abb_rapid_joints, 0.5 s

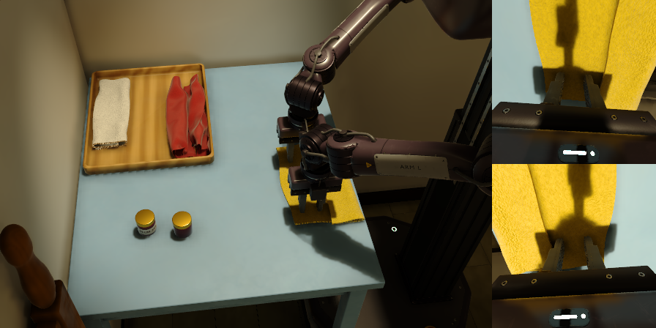R joints -7 14 -35 83 -19 -68 -36, 310 -86 16, 0 1 -100, 100 0 0, 30. L joints -5 13 -38 82 -20 -68 -32, 310 70 16, 0 0 -100, -100 0 0, 30. Torso joints 945. Base. Camera 550 814 1039, -8 -65 -75, -99 12 0
T_ROB_R: MoveAbsJ [-7.1,13.9,-34.9,83.0,-19.2,-67.6,-35.5], vmax, fine, tool0;
T_ROB_R: g_MoveTo 30.2;
T_ROB_L: MoveAbsJ [-4.9,13.4,-38.3,81.7,-19.7,-68.2,-31.9], vmax, fine, tool0;
T_ROB_L: g_MoveTo 29.8;
Set_torso [945.3];
Set_base [0.0,0.0,0.0];

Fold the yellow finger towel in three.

T_ROB_R: MoveAbsJ [-10.5,16.6,-37.7,86.5,-17.1,-67.0,-34.1], vmax, fine, tool0;
T_ROB_L: MoveAbsJ [-8.1,16.2,-41.3,85.2,-17.5,-67.6,-30.3], vmax, fine, tool0;
